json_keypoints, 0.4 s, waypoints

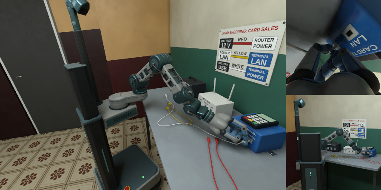R 330 -705 54, 30 -85 -43, 14 -41 90, 0, tips 0 -18 161, -23 0 97, 0 -1 148, 15 0 128. Base. Camera -263 -824 497, 51 77 -39, 81 -58 -10
{"arm": {"points": [293.9, -602.7, 105.9, 328.6, -700.9, 45.4, 331.3, -709.0, 63.4], "thumb": [0.0, -18.0, 161.0], "index": [-22.6, 0.0, 96.7], "middle": [0.0, -0.6, 147.9], "ring": [15.3, 0.0, 128.0]}, "base": [0.0, 0.0, 0.000]}

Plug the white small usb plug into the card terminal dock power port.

{"arm": {"points": [299.0, -607.0, 106.5, 335.4, -704.5, 45.9, 338.3, -712.6, 64.0], "thumb": [0.0, 10.2, 146.9], "index": [-23.4, 0.0, 98.7], "middle": [0.0, -14.5, 138.2], "ring": [18.4, 0.0, 125.1]}}
